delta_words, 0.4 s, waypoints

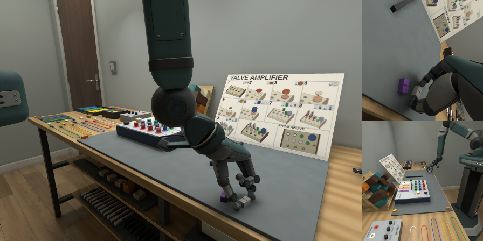R 123 241 335, 26 92 -30, 80 -3 60, 18, tips 15 24 124, 15 70 125, 7 44 74. Base. Camera 266, 0 23 97, 100 1 0

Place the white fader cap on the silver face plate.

R right 0 tipaway 0 close 10t500506500i500491500m500500500 B500500500
